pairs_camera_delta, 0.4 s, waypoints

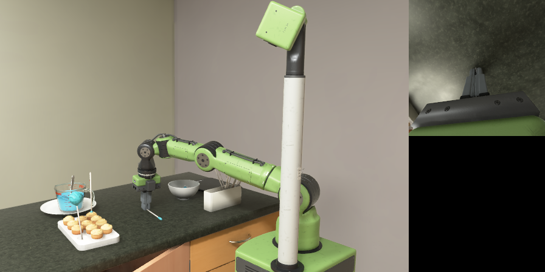R -222 265 1578, -7 97 25, 85 -8 52, 3. Camera 527, 1 -99 -16

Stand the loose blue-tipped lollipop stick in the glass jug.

position x=+0 y=-10 z=-4 rotation rx=-0.2 ry=+0.0 rz=+0.2 grip=-3
